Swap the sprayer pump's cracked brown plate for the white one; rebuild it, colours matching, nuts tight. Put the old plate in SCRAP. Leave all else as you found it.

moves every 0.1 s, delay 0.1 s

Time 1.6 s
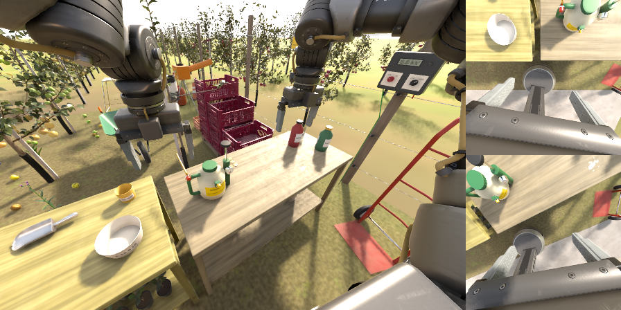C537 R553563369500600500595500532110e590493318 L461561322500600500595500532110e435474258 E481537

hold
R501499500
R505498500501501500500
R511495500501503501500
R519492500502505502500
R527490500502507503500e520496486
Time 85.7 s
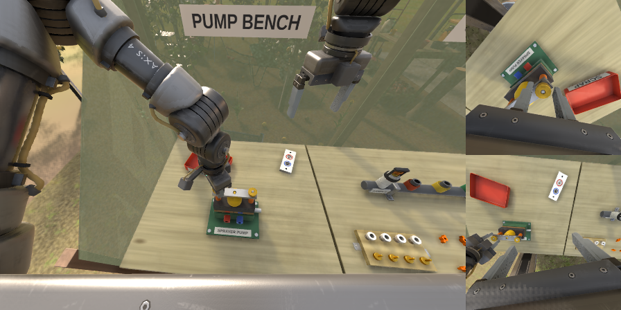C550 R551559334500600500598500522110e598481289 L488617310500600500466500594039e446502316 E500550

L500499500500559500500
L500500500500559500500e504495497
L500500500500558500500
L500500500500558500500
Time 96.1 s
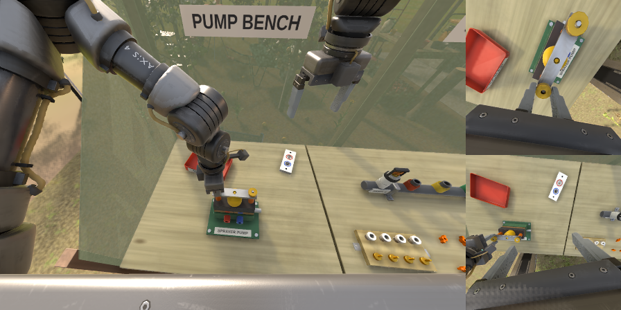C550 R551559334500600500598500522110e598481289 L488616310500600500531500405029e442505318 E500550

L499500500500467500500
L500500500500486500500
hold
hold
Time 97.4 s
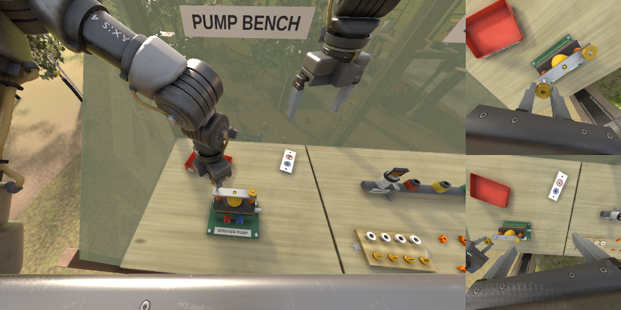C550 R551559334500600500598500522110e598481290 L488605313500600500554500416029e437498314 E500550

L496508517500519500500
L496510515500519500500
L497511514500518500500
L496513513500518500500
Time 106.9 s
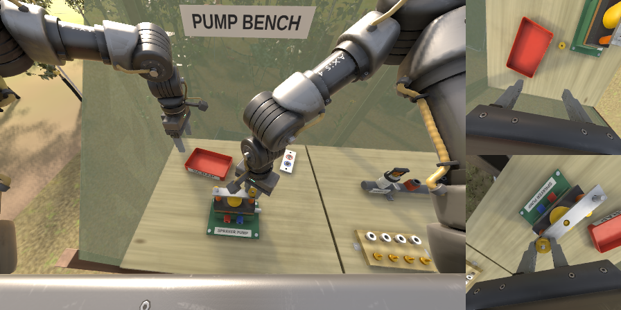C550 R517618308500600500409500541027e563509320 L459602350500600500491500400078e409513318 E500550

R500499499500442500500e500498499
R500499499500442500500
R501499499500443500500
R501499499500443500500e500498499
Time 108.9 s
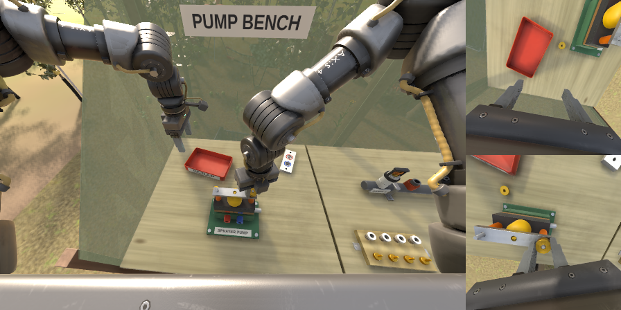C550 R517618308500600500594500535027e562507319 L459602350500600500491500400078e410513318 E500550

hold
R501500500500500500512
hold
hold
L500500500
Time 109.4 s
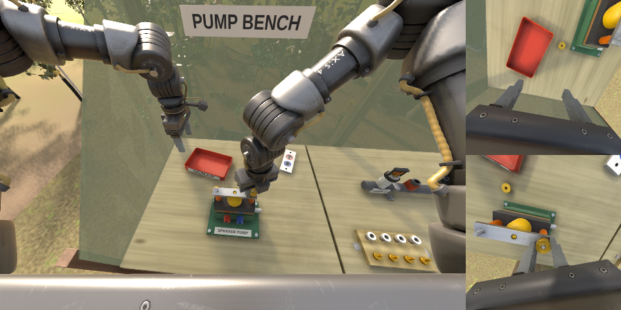C550 R518618308500600500594500535038e562507319 L459602350500600500491500400078e410513318 E500550

hold
hold
R499499499500513500500
R499499500500535500500e499498499
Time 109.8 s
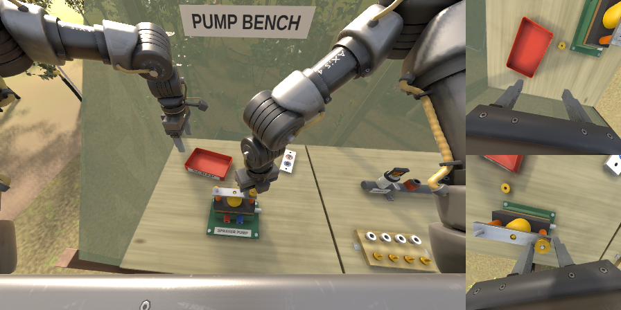C550 R518618308500600500594500534039e562507319 L458602350500600500491500400078e409513318 E500550

R500500500500552500500
R500500500500557500500
R500500499500559500500e501501501
R500500500500559500500
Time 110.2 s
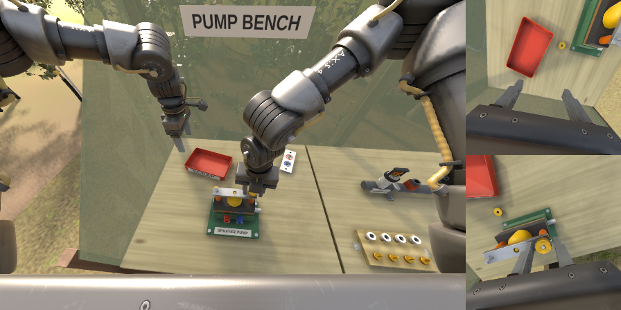C550 R517618308500600499593500464039e563507319 L458602350500600500491500400078e409513318 E500550

R500500500500559500500
R500500500500559500500e501501500
R500500500500558500500
R500500500500559500500
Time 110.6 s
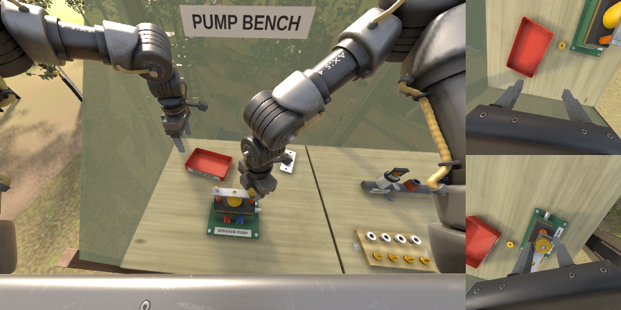C550 R517618308500600499536499407039e563508319 L458602350500600500491500400078e409513318 E500550

R500500500500559500500e500500500
R500500500500559500500
R500499500500559500500
R500500499500559500500e500501500
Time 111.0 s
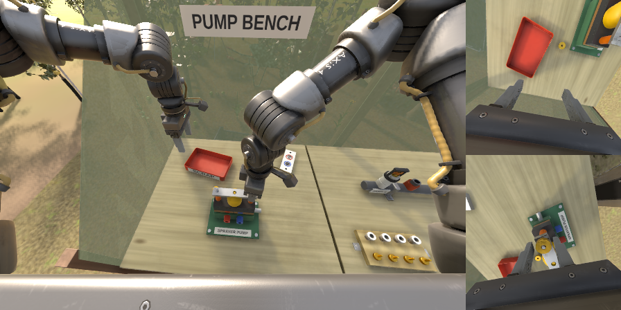C550 R517618308499600500454499411039e564508320 L458602350500600500491500400078e409513318 E500550

R500500500500558500500
R500500500500559500500
R500499500500559500500e499500500
R501500500500560499500
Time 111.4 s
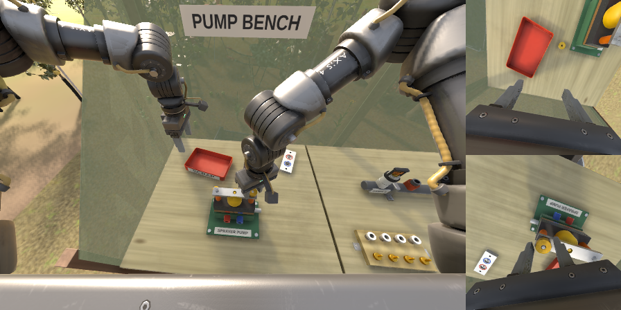C550 R517618308499600500404499474039e564508320 L458602350500600500491500400078e409513318 E500550

R500500500500560499500
R500500499500559500500e498500499
R500500500500559500500
R500500500500558500500
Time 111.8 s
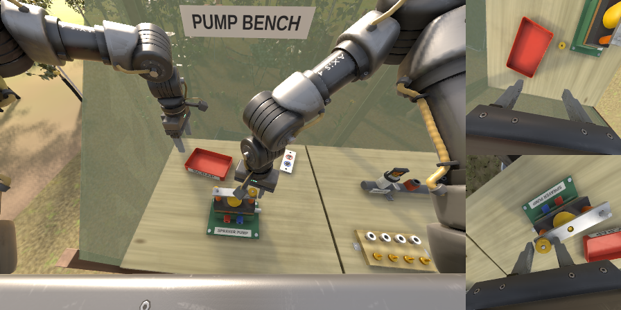C550 R517618308500600500416500555039e563508320 L458602350500600500491500400078e409513318 E500550

R500499500500558500500e500501500
R500500500500559500500
R500500499500560500500
R500500499500559500500e500500500
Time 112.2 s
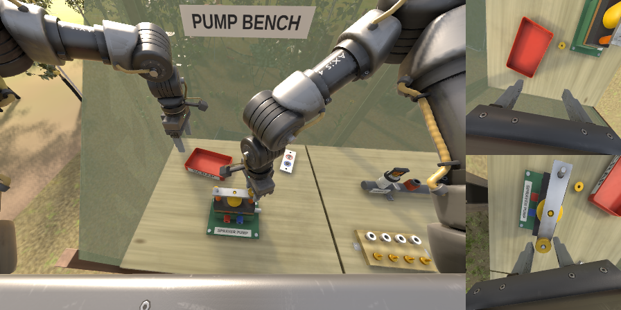C550 R517618308500600500485500599039e564509320 L458602350500600500491500400078e409513318 E500550

R501500500500546500500
R501500500500524500500
hold
hold
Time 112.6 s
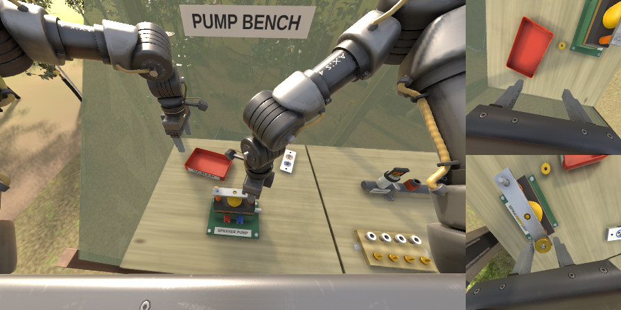C550 R518618308500600500537500593039e564509320 L458602350500600500491500400078e409513318 E500550

hold
R500500500500500500461
hold
hold
hold
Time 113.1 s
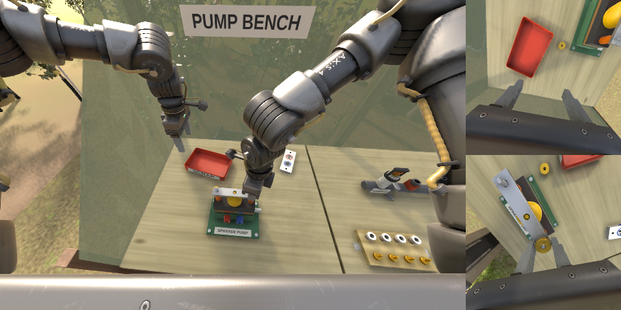C550 R517618308500600500537500593027e564509320 L458602350500600500491500400078e409513318 E500550

hold
hold
R500500500500487500500
R500500500500465500500
R500500500500448500500e498498499
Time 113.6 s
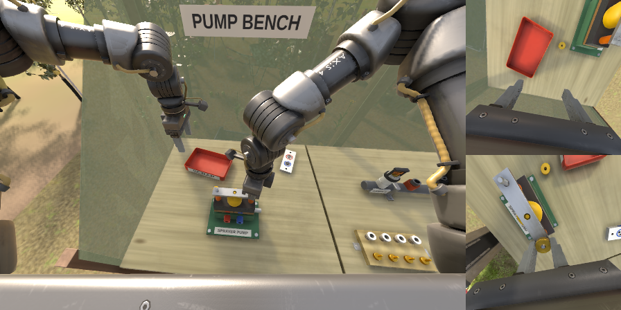C550 R517618308500600500524500597027e564509320 L458602350500600500491500400078e409513318 E500550

R500499500500442500500
R500500500500442500500
R500500499500441500500e499498499
R500500499500441500500
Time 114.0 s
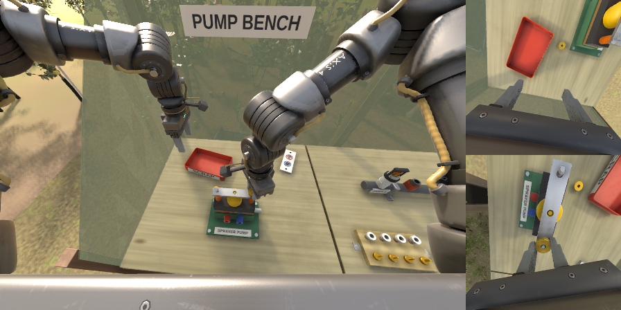C550 R518618308500600500447500585027e564509320 L458602350500600500491500400078e409513318 E500550

R500500499500440500500
R500500499500441500500e500499499
R500500499500441500500
R500500499500441500500
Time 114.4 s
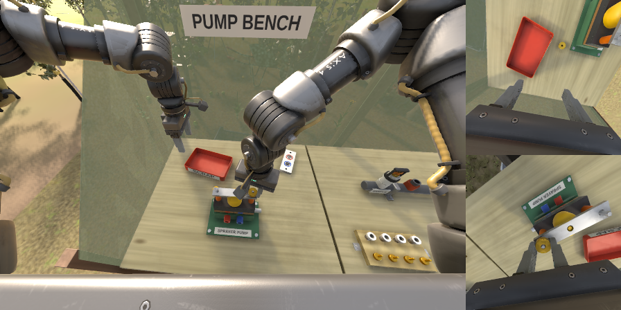C550 R517618308500600500401500517027e563508320 L458602350500600500491500400078e409513318 E500550

R500500499500441500500e500499500
R501500499500442500500
R501500499500441500500
R501499499500442500500e500498499
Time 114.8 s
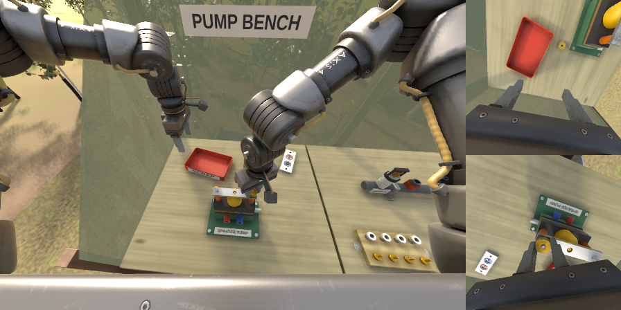C550 R517618308500600500421500438027e564508320 L458602350500600500491500400078e410513318 E500550

R501499499500441500500
R501500499500441500500
R501500499500441500500e500498499
R502500499500441500500
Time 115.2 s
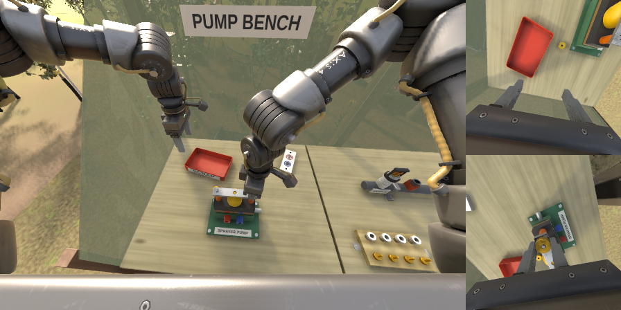C550 R517618308500600500483500401027e563508320 L458602350500600500491500400078e409513318 E500550

R502500499500441500500
R502500500500441500500e499498499
R502500500500440500500
R501500500500441500500
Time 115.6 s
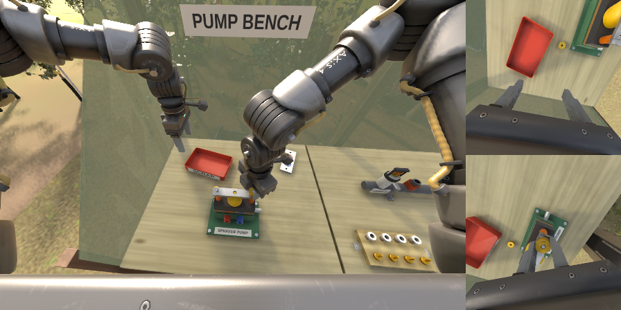C550 R517618308500600500570500428027e563507319 L458602350500600500491500400078e409513318 E500550

R501500500500442500500e499498499
R501500500500441500500
R501500500500441500500
R501500501500454500500
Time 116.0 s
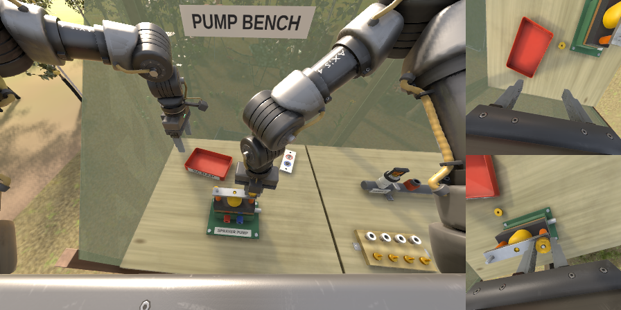C550 R517618308500600500600500504027e562507319 L458602350500600500491500400078e409513318 E500550

R501500501500476500500
hold
R500500500500499500500
hold
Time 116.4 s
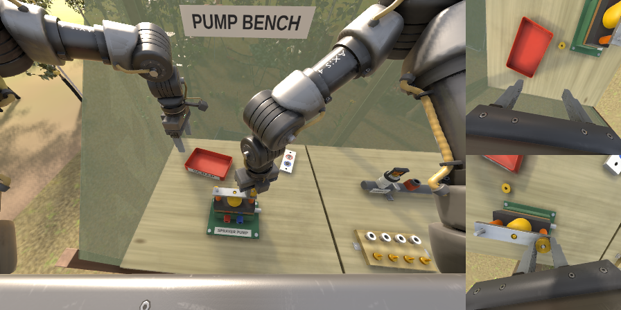C550 R517618308500600500594500535027e563507319 L458602350500600500491500400078e409513318 E500550

R500500500500500500512
hold
hold
hold
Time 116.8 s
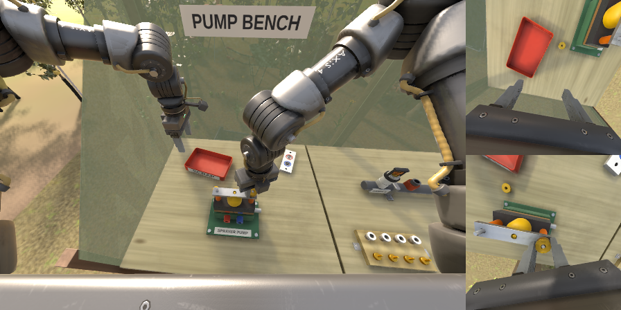C550 R517617307500600500594500535035e562507319 L458602350500600500491500400078e409513318 E500550

R500500500500504500500e498497498
R500500500500524500500e499497499
R500499500500545500500
R500499500500556500500
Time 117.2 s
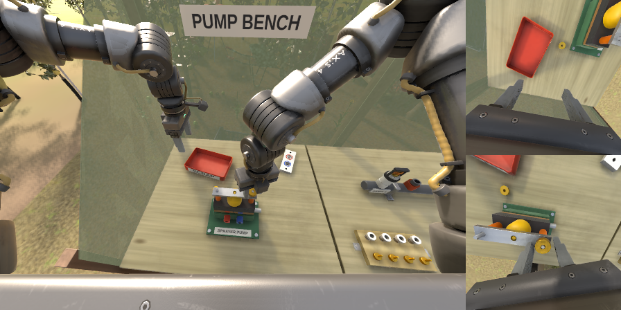C550 R517618308500600500599500514039e562506319 L458602350500600500491500400078e409513318 E500550

R500500500500558500500e501501500
R500500500500559500500
R500500500500559500500
R500500499500559500500e501501501
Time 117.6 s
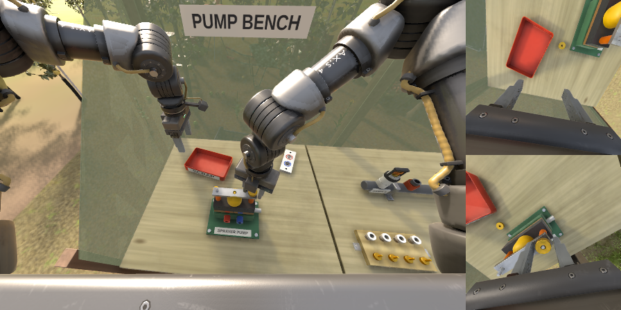C550 R517617308500600499577500437039e563507319 L458602350500600500491500400078e409513318 E500550

R500500500500559500500
R500500500500559500500
R500500500500559500500e501500500
R500500500500559500500
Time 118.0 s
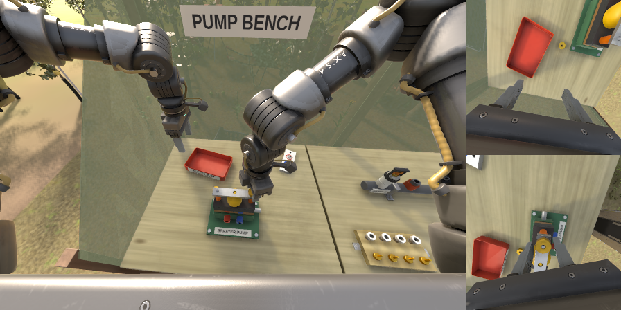C550 R517618308500600499505499400039e563508320 L458602350500600500491500400078e409513318 E500550

R500499500500559500500
R500500499500559500500e500500500
R500500500500558500500
R500500500500558500500
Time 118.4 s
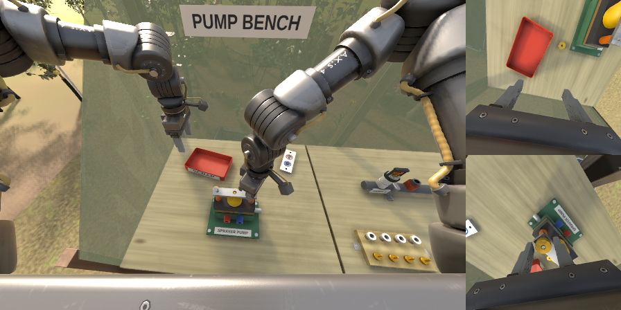C550 R517617308499600500429499429039e563508320 L458602350500600500491500400078e409513318 E500550

R500500500500560500500e499500500
R500500500500560500500
R500499500500559499500
R500500499500559500500
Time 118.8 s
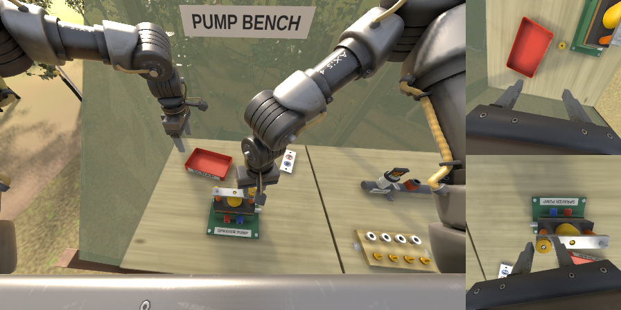C550 R517618308499600500400499505039e564508320 L458602350500600500491500400078e409513318 E500550

R500500500500559500500e499500500
R501500500500560500500
R501500500500559500500
R500500499500559500500e499500500
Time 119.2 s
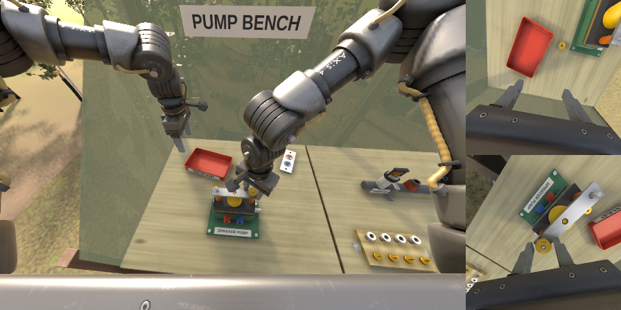C550 R517618308500600500438500578039e564509320 L458602350500600500491500400078e409513318 E500550

R500500500500558500500
R500500500500558500500
R500500500500555500500e500501500
R500500500500536500500
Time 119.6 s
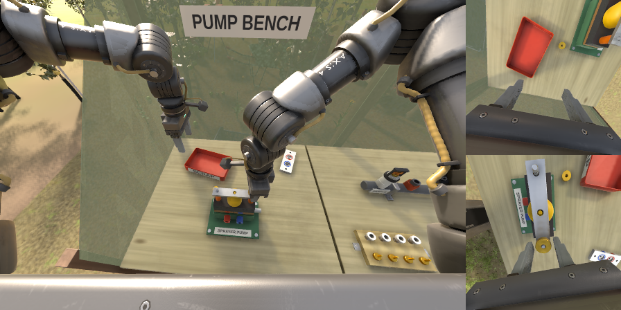C550 R517618308500600501515499599039e564509320 L458602350500600500491500400078e409513318 E500550

R500500500500514500500
hold
hold
R500500500500500500461
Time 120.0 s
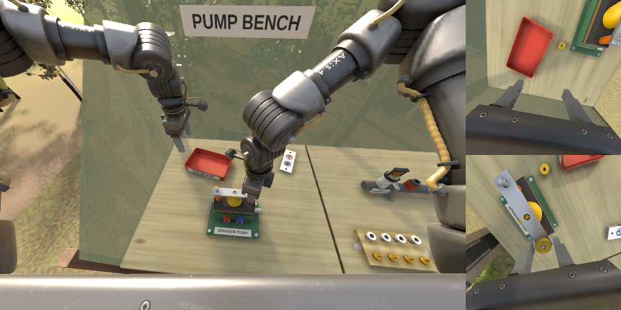C550 R517618308500600501536499593039e563509320 L458602350500600500491500400078e409513318 E500550

hold
hold
hold
R500499500500496500500
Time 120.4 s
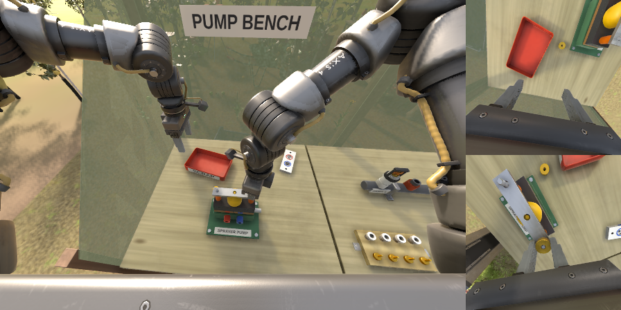C550 R517618308500600500537499593027e563509320 L458602350500600500491500400078e409513318 E500550

R500499500500477500500
R500499500500456500500
R500499500500443500500e499498499
R500499500500441500500
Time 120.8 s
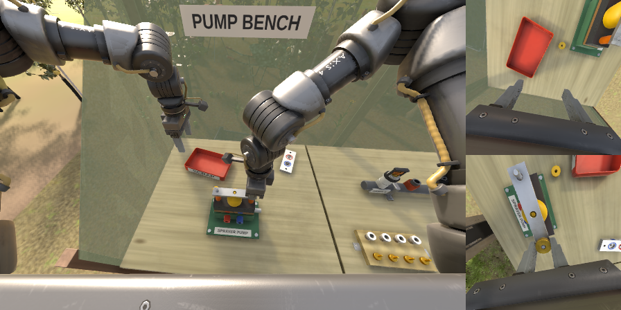C550 R517618308500600501496499600027e563509320 L458602350500600500491500400078e409513318 E500550

R500499500500441500500
R500499499500442500500e499498498
R500499499500441500500
R500499499500441500500
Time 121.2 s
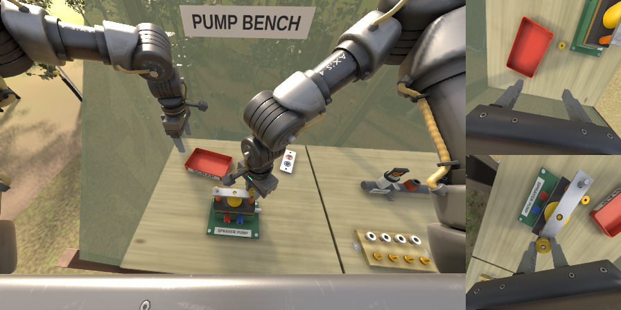C550 R517618308500600500423499564027e563508320 L458602350500600500491500400078e409513318 E500550

R500499499500442500500e499497498
R500499499500442500500
R500499499500441500500
R501499499500441500500
